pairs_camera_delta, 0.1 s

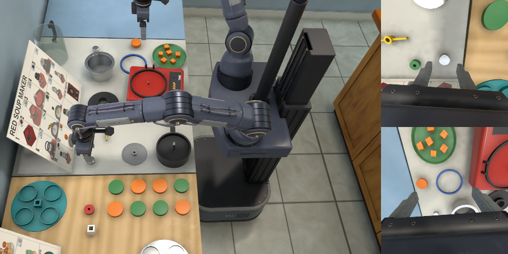R -194 -415 1563, -9 54 83, 6 84 -54, 110. L -368 93 1381, -8 54 83, -2 84 -55, 50. Base. Camera 2168, 9 -54 -83

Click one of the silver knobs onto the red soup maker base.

R: position x=+0 y=+0 z=+0 rotation rx=+0.0 ry=+0.0 rz=+0.1 | L: position x=-3 y=+4 z=+4 rotation rx=-0.1 ry=-0.3 rz=+0.2 | base forward=+0 left=+0 turn_left=+0.0
